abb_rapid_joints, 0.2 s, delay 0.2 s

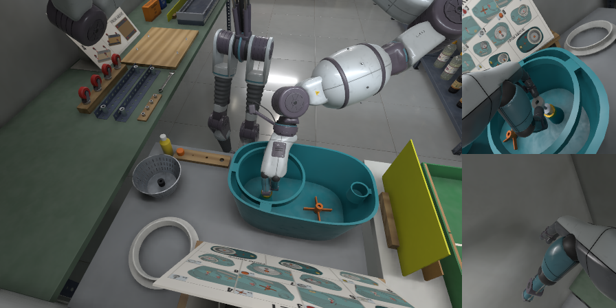R joints 75 14 -27 119 10 -102 99, 727 -32 779, 68 60 -43, 70 -71 11, 119, tips 21 -14 152, 30 130 154, 6 130 155. L joints 44 66 -64 118 21 -62 74, 569 330 115, 1 2 -100, -98 -17 -1, 12, tips 25 -35 133, 27 -79 135, 9 -55 81. Torso joints 551. Camera 973 385 749, -57 -26 -78, -38 92 -2
T_ROB_R: MoveAbsJ [74.8,13.8,-26.8,119.2,10.3,-102.3,99.4], vmax, fine, tool0;
T_ROB_R: g_MoveTo 119.0;
T_ROB_R: Set_thumb [21.3,-13.6,151.9];
T_ROB_R: Set_index [29.9,129.6,153.6];
T_ROB_R: Set_middle [5.8,130.3,154.5];
T_ROB_L: MoveAbsJ [43.8,65.7,-63.5,117.6,20.8,-62.3,73.7], vmax, fine, tool0;
T_ROB_L: g_MoveTo 11.9;
T_ROB_L: Set_thumb [24.6,-34.9,132.9];
T_ROB_L: Set_index [26.6,-79.4,134.9];
T_ROB_L: Set_middle [9.1,-55.1,80.6];
Set_torso [550.8];

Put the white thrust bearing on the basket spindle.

T_ROB_R: Set_thumb [21.2,-13.5,151.9];
T_ROB_L: MoveAbsJ [43.2,65.1,-63.7,116.8,19.9,-61.7,73.9], vmax, fine, tool0;
T_ROB_L: g_MoveTo 8.9;
T_ROB_L: Set_thumb [24.9,-36.7,132.1];
T_ROB_L: Set_index [27.1,-76.2,133.8];
T_ROB_L: Set_middle [9.1,-54.5,81.1];
